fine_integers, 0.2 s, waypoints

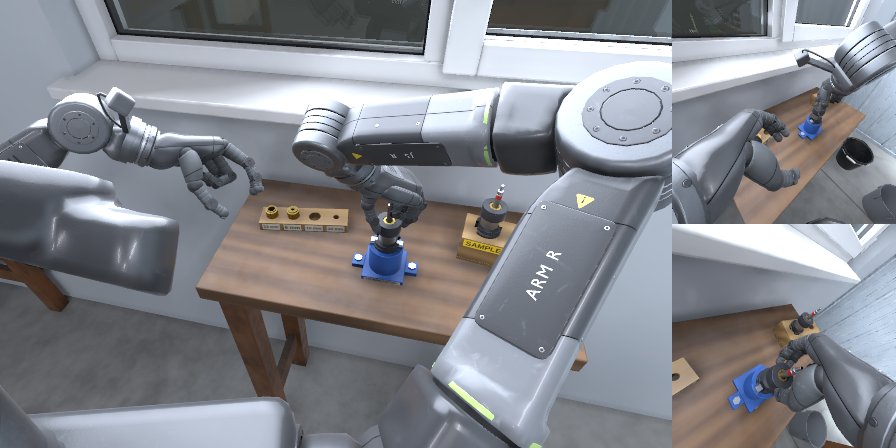R 473 -282 120, 0 0 -100, 23 -97 0, 32, tips 9 23 124, 26 69 125, 7 71 125, -10 43 56, -22 42 51. L 476 -45 187, -45 -52 -73, -76 65 0, 52, tips 15 -13 124, 24 -80 125, 7 -80 125, -10 -41 66, -22 -39 60. Camera 8 -175 586, 71 -3 -71, -7 -100 -2
47256,-28197,12023,31190,3595,42,3189,883,2346,12367,2605,6933,12492,684,7136,12538,-982,4319,5613,-2222,4166,5098,47627,-4516,18675,10107,-22086,4001,5156,1512,-1339,12405,2409,-8006,12512,672,-7982,12510,-1014,-4063,6631,-2168,-3892,5976

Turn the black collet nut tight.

47116,-28124,12088,31373,1275,19,1664,2350,6640,10374,2115,4688,11698,529,4710,11511,-990,4334,5598,-2195,4167,5089,47553,-4500,18718,10105,-22092,4006,5136,1502,-1390,12402,2407,-8022,12512,669,-7987,12506,-1017,-4069,6637,-2145,-3888,5979
